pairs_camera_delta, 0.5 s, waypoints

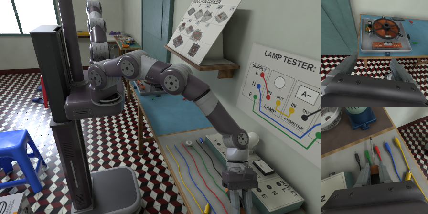R 252 324 587, 4 99 -15, -99 2 -11, 26. L -297 -307 1471, 71 55 43, 13 50 -86, 94. Base. Camera 603, 5 -87 -49

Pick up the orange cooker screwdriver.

R: position x=+0 y=-18 z=-10 rotation rx=+0.0 ry=+0.1 rz=+0.1 grip=-10 | L: position x=+0 y=+0 z=+0 rotation rx=+0.0 ry=+0.0 rz=+0.0 | base forward=+0 left=+0 turn_left=+0.0
